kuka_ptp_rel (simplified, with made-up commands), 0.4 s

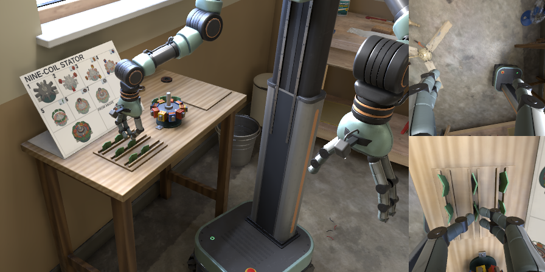R joints 6 0 71 -4 -76 75, 442 -249 67, 2 -7 -100, 28 -96 7, 8, tips 0 -13 145, 12 12 146, -12 12 147. L joints 18 55 85 54 -105 86, 465 548 375, 0 0 -100, 0 -100 0, 126, tips 0 75 145, 12 -74 147, -12 -74 147. Torso joints 945. Base. Camera 1031 795 835, -56 -63 -54, -76 65 4

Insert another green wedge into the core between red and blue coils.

R: PTP_REL {A1 0.83, A2 0.09, A3 -3.31, A4 0.03, A5 2.44, A6 0.16}
R: GRIP(8.1)
L: PTP_REL {A1 0.14, A2 -0.13, A3 -0.15, A4 -0.16, A5 -0.06, A6 -0.12}
